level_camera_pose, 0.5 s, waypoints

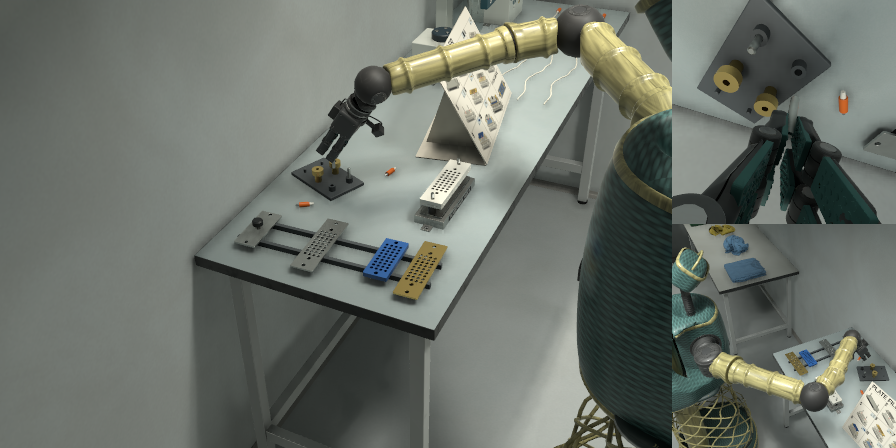R -72 1013 1723, -48 84 23, -43 0 -90, 7. Base. Camera 1140, -3 58 81, 100 5 0
R482753681452584523457500410007 B500500500

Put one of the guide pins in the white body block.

R506742669449584515472500404000
